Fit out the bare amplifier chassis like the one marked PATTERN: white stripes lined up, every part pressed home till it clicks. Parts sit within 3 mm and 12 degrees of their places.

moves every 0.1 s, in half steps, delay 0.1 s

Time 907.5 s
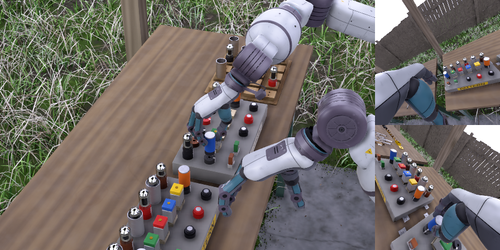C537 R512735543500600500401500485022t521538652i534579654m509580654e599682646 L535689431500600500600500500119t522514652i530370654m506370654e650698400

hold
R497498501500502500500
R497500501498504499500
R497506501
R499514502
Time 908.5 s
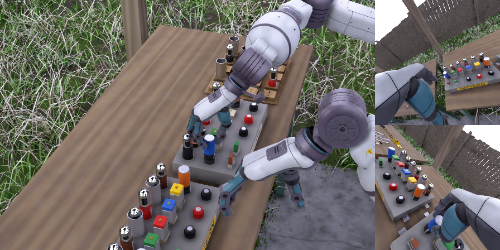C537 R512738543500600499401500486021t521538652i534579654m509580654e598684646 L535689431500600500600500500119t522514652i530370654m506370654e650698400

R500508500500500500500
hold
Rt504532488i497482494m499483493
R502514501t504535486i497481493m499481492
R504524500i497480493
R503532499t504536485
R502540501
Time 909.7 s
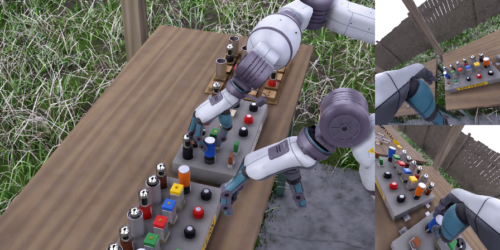C537 R513740543498600498401498486021t521539652i534579654m508581654e598686647 L536688431500600500600500500119t522514652i530370654m506370654e650698400

R499518502e499498497
R499498502e502486497
R500496500
R502496501
hold
hold
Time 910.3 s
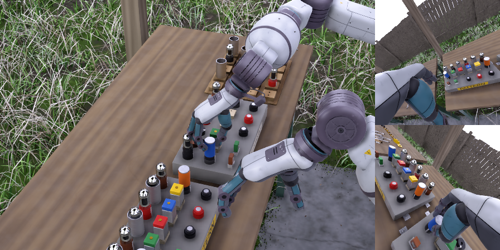C537 R513740543500600499401500486021t521539652i534579654m508581654e598684647 L535689431500600500600500500119t522514652i530370654m506370654e650698400

R500498500t503528490i498485496m500486495
Rt501510498i499495499m500495499
R502500501t500499500i499500500m499500500
R502498501i500501500m500500499
R500486500t500500499m500501499
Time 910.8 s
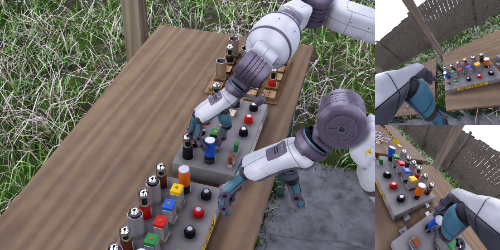C537 R513739543500600499401500486024t521537653i534581655m508582655e598684647 L535689431500600500600500500119t522514652i530370654m506370654e650698400

R500468500t500500499i500500499
R500440500t500498500i500502499m500503500
R502426508500502500500t500492500i499507499m500507500
R504436543500508500500t500489501i499511501m501510501
R507462580500516500500t500488501i500512501m501511501
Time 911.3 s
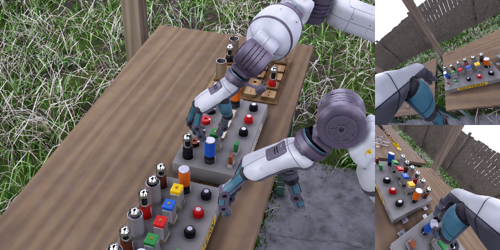C537 R513726546500600499401500489039t521529652i534588654m508589654e601678648 L535689431500600500600500500119t522514652i530370654m506370654e650698400

R507482606500520500500t500491501
R509496611500522500500i500503500m500503500e534490570
R512502611501522498500
R512504606501522498500
R511508608501522498500
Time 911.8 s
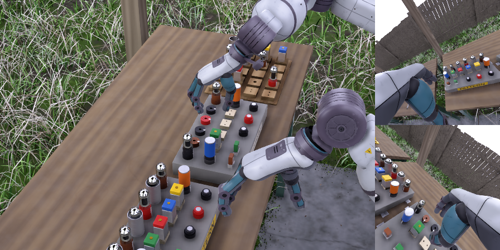C537 R516724571500600499400500506055t521520653i534596655m509596655e610677667 L535689431500600500600500500119t522514652i530370654m506370654e650698400

R510508610501522498500
R510508610501522498500e541506563
R511510608503522499500e541504559
R511512608503522499500e542506557
R511512608501522498500e544508555
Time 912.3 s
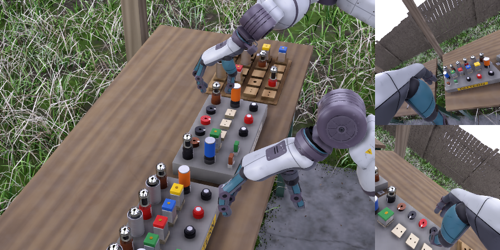C537 R519726600500600499403500526055t521520653i534596655m509596655e621679683 L535689431500600500600500500119t522514652i530370654m506370654e650698400

R511514608500520500500
R511514608500522500500
R510516610501522498500
R511516608501522498500
R511518608503522499500e541510540
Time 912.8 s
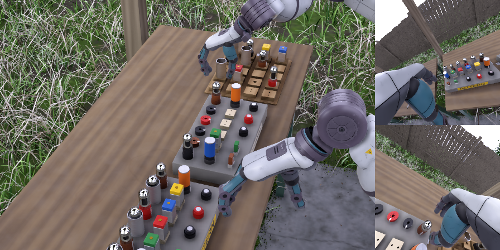C537 R522730628500600499410500544055t521520653i534596655m509596655e632684697 L535689431500600500600500500119t522514652i530370654m506370654e650698400

R512520606503522499500
R510520605502520501500
R510524605500520500500
R508524597500520500500
R507524587501518498500e530512523
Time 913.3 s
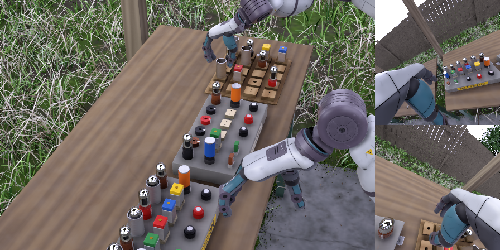C537 R525735656500600499420500561055t521520653i534596655m509596655e643689707 L535689431500600500600500500119t522514652i530370654m506370654e650698400

R506524570503514499500e524506517
R505520553502510501500
R505520534500508500500
R502518520
R499512509
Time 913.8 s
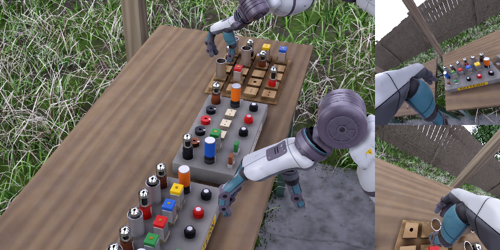C537 R527741671500600499427501569055t521520653i534596655m509596655e648691710 L535689431500600500600500500119t522514652i530370654m506370654e650698400

hold
hold
hold
R502516501502500501500t500505500i500496500m500496500
R502534504t500509500i500493500m500493500
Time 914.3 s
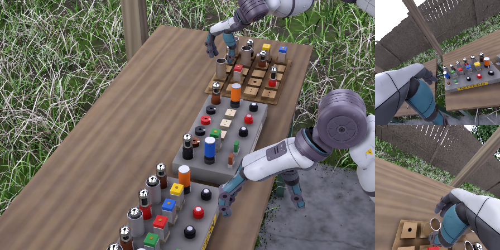C537 R527743672500600500427500569053t521521653i534595655m509595655e648692710 L535689431500600500600500500119t522514652i530370654m506370654e650698400

R501540506t500511500i500490500m500490500
R501532503500502500500t500510500i500490500m500489500
R500518500t501504499i500497499m500497499
R501508498t502516496i499492498m500493497
Rt503530490i498486496m500487495
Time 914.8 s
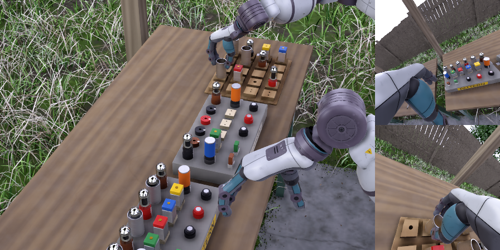C537 R527750672500600500428500569031t522533653i534585654m509585654e648694711 L535689431500600500600500500119t522514652i530370654m506370654e650698400

Rt504538485i498481494m499482493
R499502502
Rt504537486i497480494m499481493
Rt504536486
R500500500t504535487
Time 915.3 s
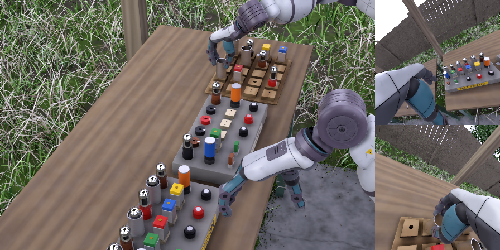C537 R527750672500600500428500569028t522535652i534583654m508584654e648694711 L535689431500600500600500500119t522514652i530370654m506370654e650698400

R500490500t503533488i497483495m500483494
R498476499t503530490i498484496m500485495
R496454491t503528491i498485496m500486495
R495436478t502526491i498486496m500486495e488474488
R489424453t502524493i498487497m500487496e475460475
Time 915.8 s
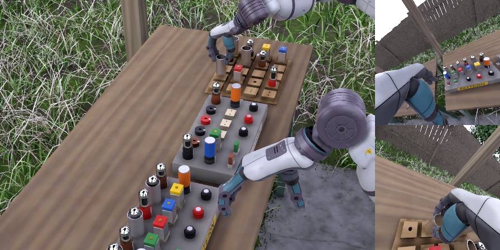C537 R527741670500600500428500569028t521535652i534583654m508584654e647691709 L535689431500600500600500500119t522514652i530370654m506370654e650698400

R484426431t502522493i498488497m500488496
R479436412
R476442405
R476456403
R477460401
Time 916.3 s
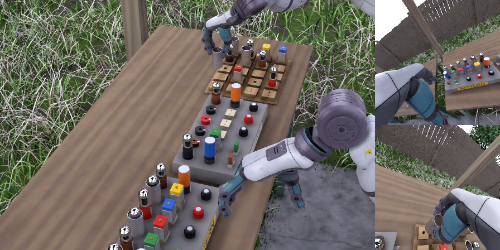C537 R521725649500600500428500569029t521535652i534583654m509584654e634682698 L535689431500600500600500500119t522514652i530370654m506370654e650698400

R476466398e446464436
R475470395
R474474394
R475478395
R474480394
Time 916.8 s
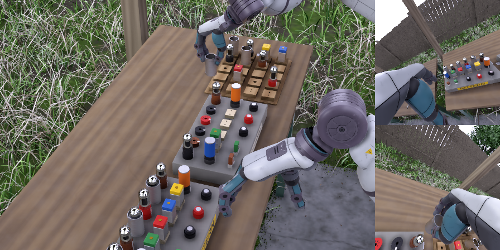C537 R514717622500600500428500569029t521535652i534583654m509584654e619674680 L535689431500600500600500500119t522514652i530370654m506370654e650698400

R474482394
R475484393e456480416
R475486393e459480414
R475488393
R475492393
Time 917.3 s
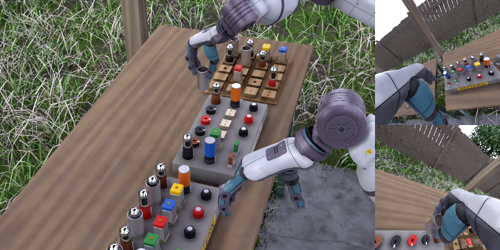C537 R507713594500600500428500569029t521535652i534583654m509584654e607670657 L535689431500600500600500500119t522514652i530370654m506370654e650698400

R475494393
R475496393
R475500393
R475504393
R477510401
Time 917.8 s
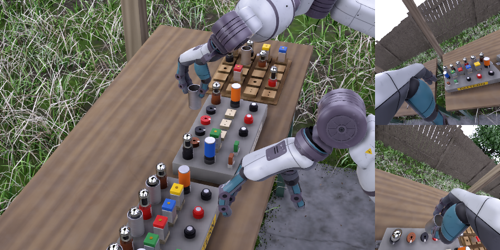C537 R500713565501600500428500569029t521535652i534583654m509584654e598670630 L535689431500600500600500500119t522514652i530370654m506370654e650698400

R479514412
R484518431
R488520448
R491522469
R495520485
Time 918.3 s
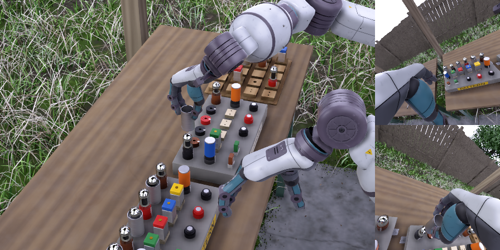C537 R496718548500600500428500569029t521535652i534583654m509584654e595674613 L535689431500600500600500500119t522514652i530370654m506370654e650698400

R498512496
R500504500499500502500
hold
hold
R500510500
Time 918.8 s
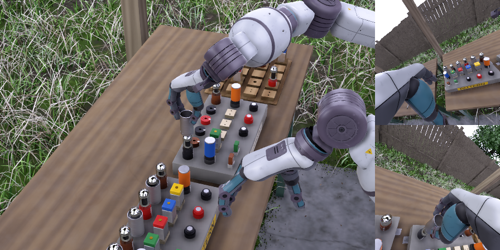C537 R496719548500600500428500569029t521535652i534583654m509584654e595674613 L535689431500600500600500500119t522514652i530370654m506370654e650698400

R500524500
R502540501502500501500
R503548499
R501552498
R501548498501500503500
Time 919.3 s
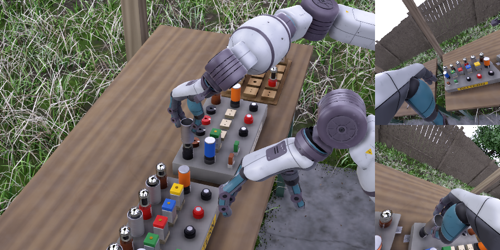C537 R496729548499600501428499569029t521535652i534583654m509584654e594679614 L535689431500600500600500500119t522514652i530370654m506370654e650698400

R502542501
R502536501
R500524500
R500514500
R500506500
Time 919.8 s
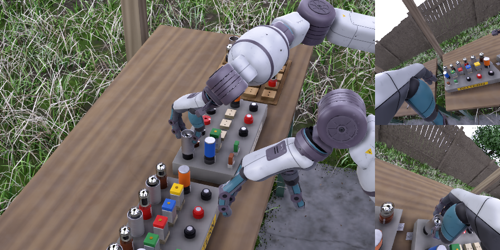C537 R496738548498600501428498569029t521535652i534583654m509584654e593682616 L535689431500600500600500500119t522514652i530370654m506370654e650698400

hold
hold
R501500498502500501500t502528491i498485495m500485494
R501502498t503535487i497481494m500482493
R501506498t503537486i497480493m499481492
R500510500t504538486i497479494m499479492
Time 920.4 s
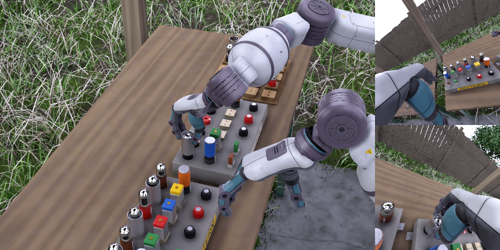C537 R496738548497600502428497569028t521535652i534583654m509584654e593683615 L535689431500600500600500500119t522514652i530370654m506370654e650698400

R503520499
R504528498
R504536498
R501538498t505539485m499480492
R501540498
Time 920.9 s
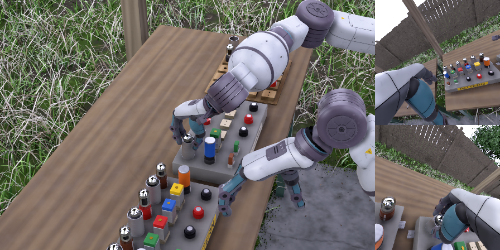C537 R497743548497600502428496569027t520535653i535582654m509583654e592685616 L535689431500600500600500500119t522514652i530370654m506370654e650698400

R501544498
R502544497
hold
hold
R501516498
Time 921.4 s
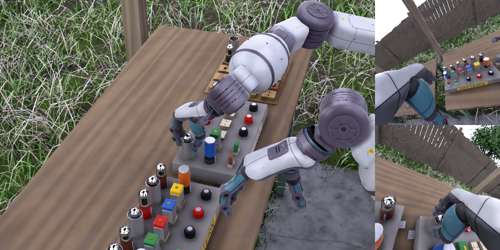C537 R496744548496600502428496570027t521536652i536583655m509584654e592686616 L536688431500600500600500500119t522514652i530370654m506370654e650698400

R501500498
R502498497
R504498498
hold
hold
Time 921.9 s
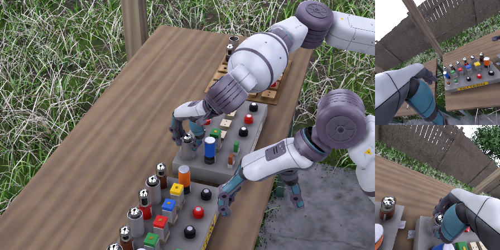C537 R496743548497600502428496569027t521536652i536583655m509584654e592685616 L535689431501600500600499500119t522514652i530370654m506370654e650698400

R504496498
R504494498
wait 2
R504496498t503529490i497485495m499484494
R504498498t501510498i499495499m500494499
Rt500499500i500501500m501500500
R503496499m501500500
R501484498t500499500m500500499
R501466498i499500500m500500499
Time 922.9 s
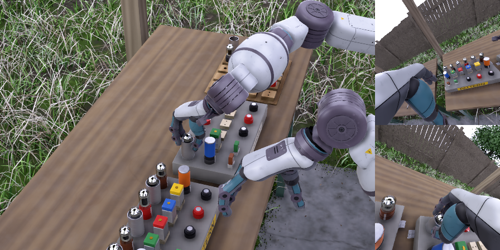C537 R497743548497600502428497569032t521534653i536586655m509587655e592685616 L535689431500600500600500500119t522514652i530370654m506370654e650698400

R503438499t500497499i499502499m500502499
R506420506t500492500i499505500m500505500
R514422534500496500500t500490500i499507499m500507500
R524438567501492498500t500493501i499504500m500504500
R531462594501490498500m500501500
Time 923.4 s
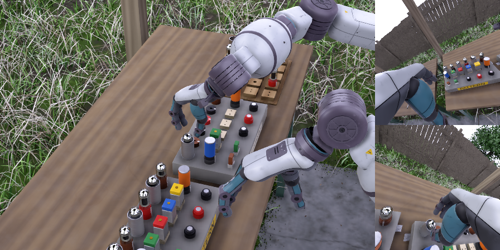C537 R499727551497600502427496568046t521526653i535591654m509593654e595676623 L535689431500600500600500500119t522514652i530370654m506370654e650698400

R535478604498490499500m500498500
R538492606498490499500e535486623
R539500604499490497500
R540506602499488497500
R537508603499488497500
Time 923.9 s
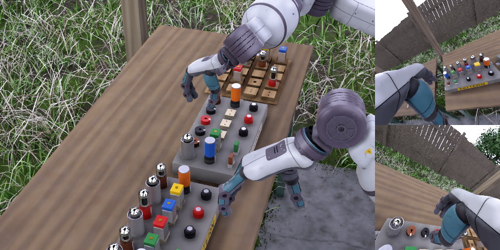C537 R509723578497600502421497561048t521524653i534592655m509592654e605673654 L535689431500600500600500500119t522514652i530370654m506370654e650698400

R536510605499490497500
R536514605499490497500i499500500
R539516604499490497500
R537516603499490497500e563516596
R537518603499490497500e568516591
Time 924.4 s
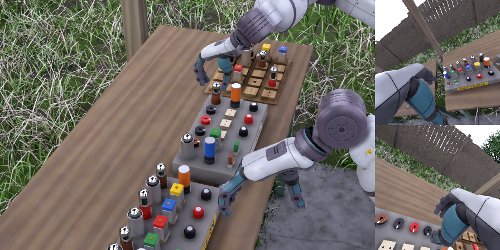C537 R519726605498600501415498552048t521524653i533592655m509592654e619677681 L535689431500600500600500500119t522514652i530370654m506370654e650698400

R538520601501490498500
R538522601501490498500
R536522602499488497500
R536524602498488499500
R538526601498490499500e580532568
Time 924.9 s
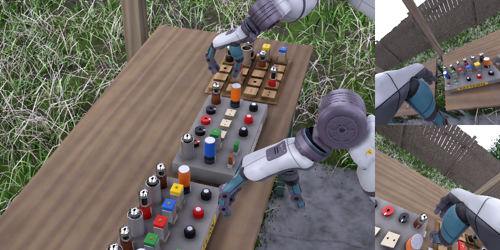C537 R529731632499600501410499543048t521524653i533592655m509592654e639685703 L535689431500600500600500500119t522514652i530370654m506370654e650698400

R538528599499490497500e580528561
R536528598499490497500
R533530591500490500500
R529532582500492500500
R524530564500494500500
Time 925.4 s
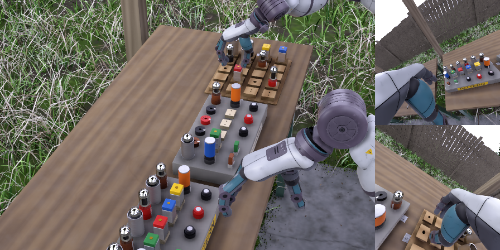C537 R539739657499600500406499535048t521524653i533592655m509592654e659694717 L535689431500600500600500500119t522514652i530370654m506370654e650698400

R517528548498496499500
R511524532
R506520520501498498500
hold
hold
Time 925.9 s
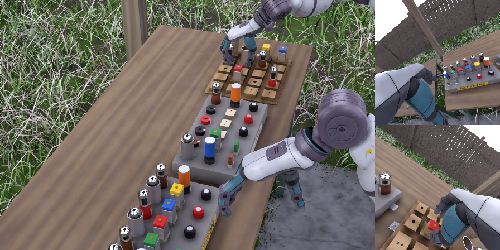C537 R543745667500600500405500532048t521524653i533592655m509592654e666698720 L535689431500600500600500500119t522514652i530370654m506370654e650698400

R500500500
hold
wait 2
R501518498t500504500i500497500m500497500
R501536498497502501500t500507500i500493500m500493500e500506500
R501540498t500510500i500490500m500490500e502506501
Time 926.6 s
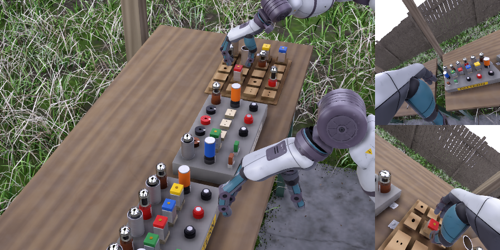C537 R543748667500600500405500532044t521526653i533590655m509590654e666699720 L535689431500600500600500500119t522514652i530370654m506370654e650698400

R500530500t500511500i500489500m500489500e500504500
R500520500t501500500i500499500m500499500
R500510500t501509498i500495499m500496499
Rt502524492i499489496m499489495
Rt504538485i498481493m499481492
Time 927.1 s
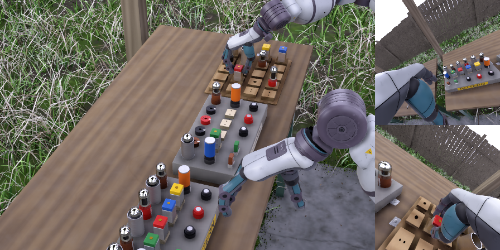C537 R543754666500600499405500533024t522536653i534581654m509581654e666700720 L535689431500600500600500500119t522514652i530370654m506370654e650698400

Rt504537485i497481494m499481492
Ri497481494
hold
R500498500i498480493
R500488500
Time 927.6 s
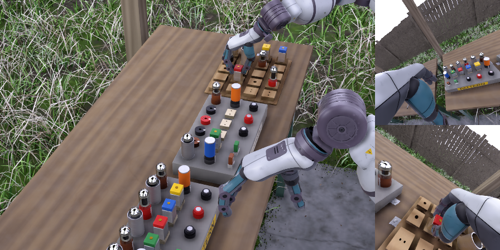C537 R543754666500600499405500533021t522538652i533580654m509580654e666700720 L535689431500600500600500500119t522514652i530370654m506370654e650698400

R500474500
R499450494
R498430487
R493414470e476466485
R490408451e463456477
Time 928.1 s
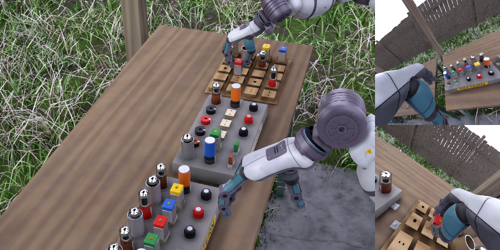C537 R542742665499600499405500533021t522538652i534580654m510580654e664696719 L535689431500600500600500500119t522514652i530370654m506370654e650698400

R484414431
R482428416
R479446405
R478456399e432458451
R478470395e432458446
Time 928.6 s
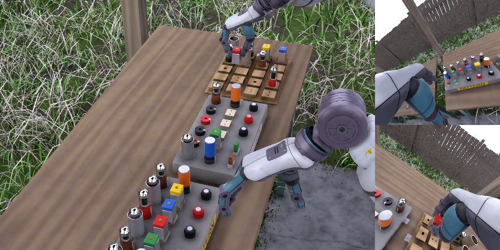C537 R538723644500600499405500532021t522538652i534580654m510580654e649685709 L535689431500600500600500500119t522514652i530370654m506370654e650698400

R478478390502500501500e431460441
R477488389e432468439
R477494389e431472434
R477502389e433478433
R477508389e435480429
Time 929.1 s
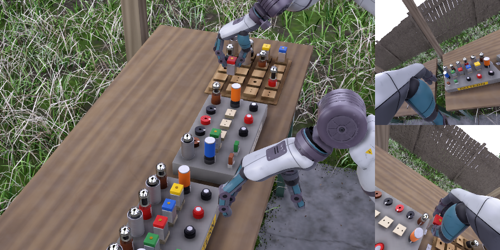C537 R531719616500600500405500533021t522538652i534580654m510580654e630677693 L535689431500600500600500500119t522514652i530370654m506370654e650698400

R477516392e436486425
R477522392e440490425
R477528392e443494425
R479536397
R481544409
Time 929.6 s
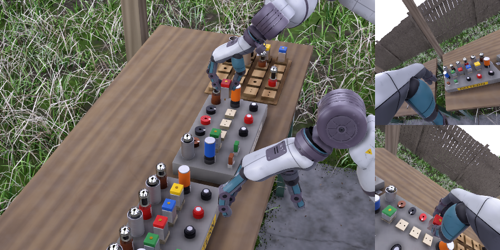C537 R525724587500600500405500533021t522538652i534580654m510580654e614674672 L535689431500600500600500500119t522514652i530370654m506370654e650698400

R484548424
R487548445t505536485
R493544463
R497536482
R500526493
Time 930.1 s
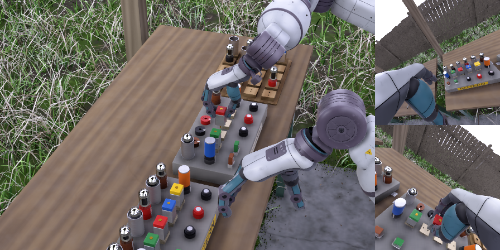C537 R521736571500600500405500533021t522538652i534580654m510580654e606679662 L535689431500600500600500500119t522514652i530370654m506370654e650698400

R501514498
hold
hold
R500502500499496502500
R501504498500494504500
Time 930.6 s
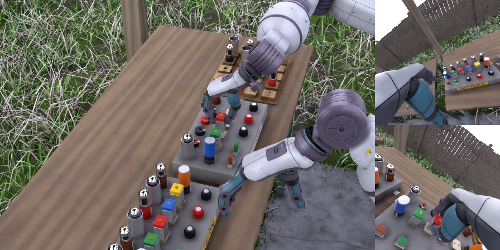C537 R521739571499600500405499532021t522538652i534580654m510580654e606680662 L535689431500600500600500500119t522514652i530370654m506370654e650698400

R502508501500496504500
R502514501
R500516500
R498514499
Re501494498
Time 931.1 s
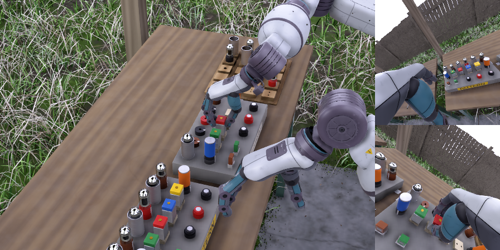C537 R521742571497600500405497530021t522538652i534580654m510580654e606682663 L535689431500600500600500500119t522514652i530370654m506370654e650698400

R500502500
hold
hold
R500510500
R502518501
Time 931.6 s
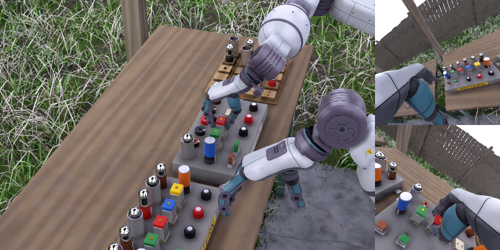C537 R521743571497600500405497530021t522538652i534580654m510580654e606681663 L535689431500600500600500500119t522514652i530370654m506370654e650698400

R502526501
R501534498
R500540500
R500542500
R500542500
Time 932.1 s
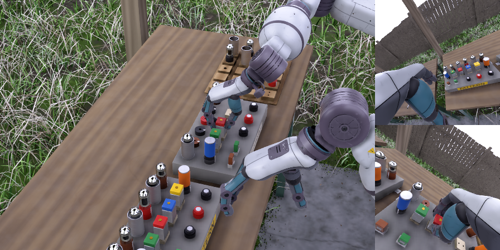C537 R522744571495600499405496530021t522539652i534580654m510580654e606682664 L536688431500600500600500500119t522514652i530370654m506370654e650698400

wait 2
R500518500
R500498500
R500496500
R501496498
hold
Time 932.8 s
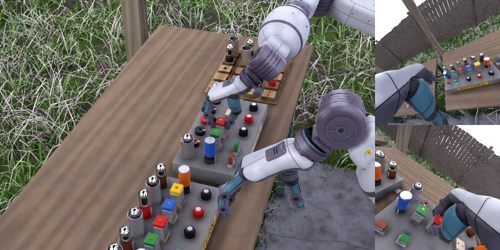C537 R521744571497600500405498530021t522538652i534580654m510580654e606682664 L535689431501600500600499500119t522514652i530370654m506370654e650698400

hold
R501498498t503528490i498485495m499485494
Rt501510498i499495499m499495499
R501500498t500499500i500501500m500501500
R501498498
R501486498
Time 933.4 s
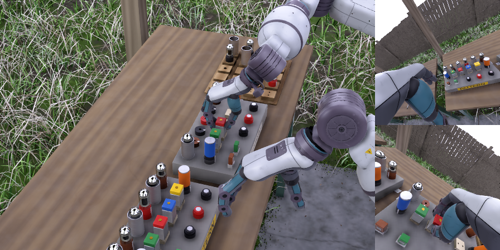C537 R522743571497600500405497530026t522536652i534582655m510582655e606682663 L535689431500600500600500500119t522514652i530370654m506370654e650698400

R500466500t500500499i500500499m500500499
R501440503t500497500i500502500m500502500
R504422512t500492500i500507500m500507500
R512428545500502500500t500489501i500510500m500510500e529464530
R517442579500504500500i500507500m499507500
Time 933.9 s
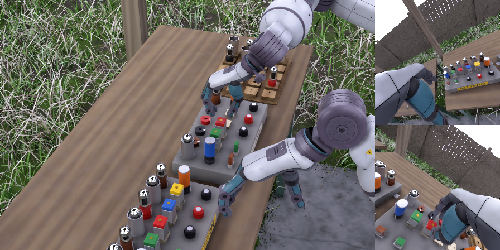C537 R523729574497600500405497530039t522529652i534589654m510589654e610675666 L535689431500600500600500500119t522514652i530370654m506370654e650698400

R522464601499504497500
R525480607499504497500
R526490610501504498500
R525492607501504498500i499500500
R527498608501504498500e562512574
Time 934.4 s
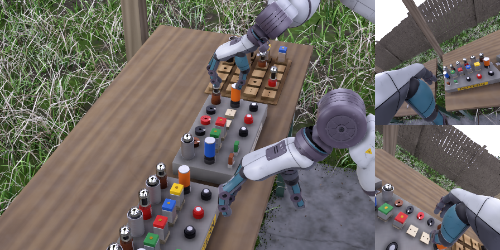C537 R529723602498600499406498534047t521525653i534592654m509592654e624677686 L535689431500600500600500500119t522514652i530370654m506370654e650698400

R527502608499506497500e565514571
R526504610e565518566
R526506610501504498500
R524506609500504500500
R525510607500504500500
